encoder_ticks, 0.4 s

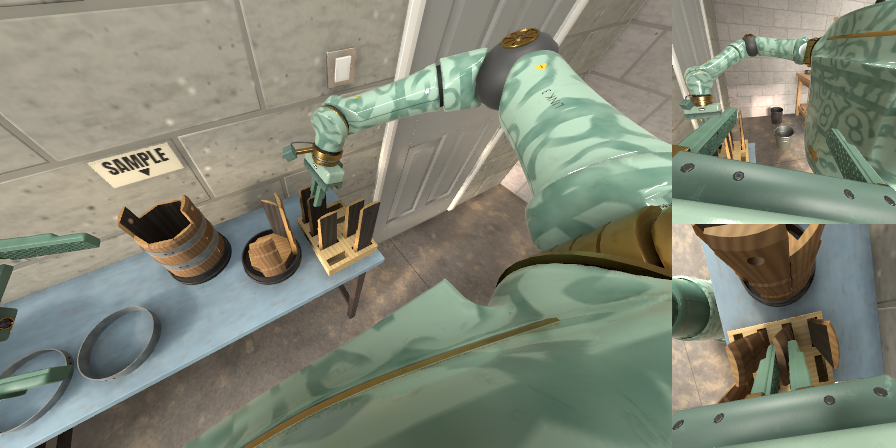R joints 102 42 -119 94 -89 64 -66, 492 -193 186, 0 28 -96, 100 1 0, 12. L joints 23 61 -15 126 -56 80 -99, 294 151 417, -27 -96 -7, -94 28 -19, 110. Torso joints 400. Base. Head -30 53. Camera 110 -37 628, 52 -30 -80, -50 -87 0
3213,2525,694,3112,1031,2776,1301,12,2313,2736,1881,3484,1408,2961,920,110,400,0,0,2048,1710,2656

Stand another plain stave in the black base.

3323,2531,723,3117,1070,2921,1187,9,2312,2737,1881,3484,1408,2961,919,110,400,0,0,2048,1710,2656
